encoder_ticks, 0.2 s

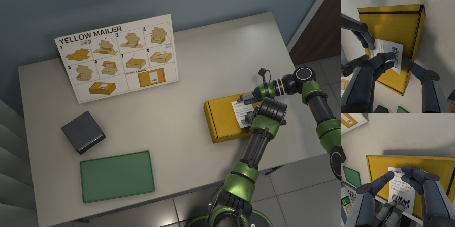R joints 0 26 45 71 -85 61, 606 -45 902, 11 51 -85, 16 -85 -49, 15, tips 0 -17 146, 12 16 146, -12 14 146. L joints -35 16 75 9 -101 40, 509 -52 902, 44 4 -90, -89 -7 -44, 15, tips 0 16 145, 12 -15 146, -12 -16 146. Torso joints 778. Base. Camera 158 316 2144, 33 -6 -94, -14 -99 1
2047,2347,2565,2856,1082,2746,15,0,-17,146,12,16,146,-12,14,146,1650,2226,2898,2148,899,2506,15,0,16,145,12,-15,146,-12,-16,146,778,0,0,2048

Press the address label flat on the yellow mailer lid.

2047,2354,2533,2860,1090,2721,33,0,-17,145,12,16,146,-12,51,151,1648,2222,2907,2149,895,2509,15,0,16,145,12,-16,146,-12,-16,146,777,0,0,2048
